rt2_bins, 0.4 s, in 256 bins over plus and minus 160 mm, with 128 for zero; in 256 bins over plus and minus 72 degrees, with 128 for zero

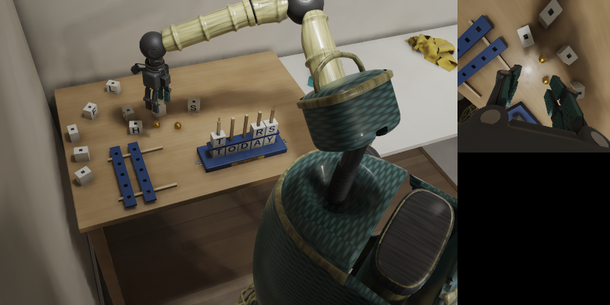R 775 -175 158, -1 1 -100, 13 -99 -1, 56. Base. Camera -58 623 1178, 36 -56 -75, -80 -60 6

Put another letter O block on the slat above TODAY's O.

0 201 139 94 127 128 95 128 128 128 128
